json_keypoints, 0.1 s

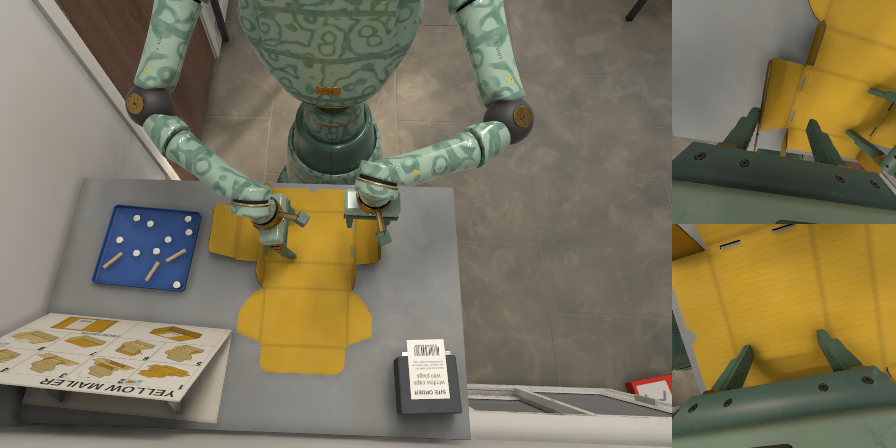R 463 -67 17, -1 31 -95, 100 2 0, 88. L 451 106 97, -1 -4 -100, 3 -100 4, 66. Base. Camera 833 68 1029, -37 -3 -93, -6 100 -1
{"right": {"points": [463.7, -104.2, 131.1, 408.9, -68.4, 16.9, 517.0, -66.1, 17.0]}, "left": {"points": [451.9, 111.3, 217.0, 452.6, 63.5, 99.0, 449.9, 149.0, 95.3]}, "base": [0.0, 0.0, 0.000]}

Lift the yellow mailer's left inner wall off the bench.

{"right": {"points": [462.5, -103.7, 116.9, 407.8, -68.4, 2.5, 515.8, -65.7, 2.8]}, "left": {"points": [454.7, 91.0, 225.1, 454.5, 47.6, 107.0, 452.6, 123.0, 103.5]}}
